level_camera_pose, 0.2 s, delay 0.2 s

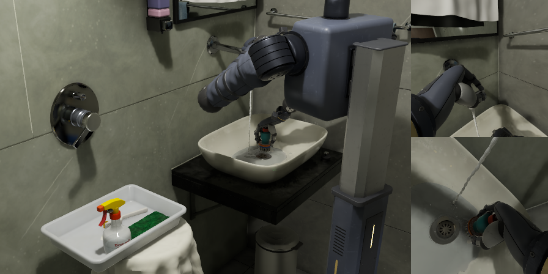R 265 847 2014, 0 100 1, -79 -1 62, 49, tips 14 17 124, 22 82 125, 4 82 125, -13 73 122, -27 75 110. L 218 453 1971, 28 72 64, 52 45 -73, 0, tips 15 -33 124, 17 -51 122, 7 -45 62, -10 -43 56, -22 -42 51. Base. Camera 1622, 0 38 93, 100 0 0
R566712754500600501421499562049t500500500i500500500m500500500r500500500l500500500 L554613743528572564552545427000t500500500i500500500m500500500r500500500l500500500 B500500500

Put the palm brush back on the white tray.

R552712750500600501421499562035t503533490i499479497m500488498 L551613746539574554558526423000t504482494i501504499m500501501r500501500
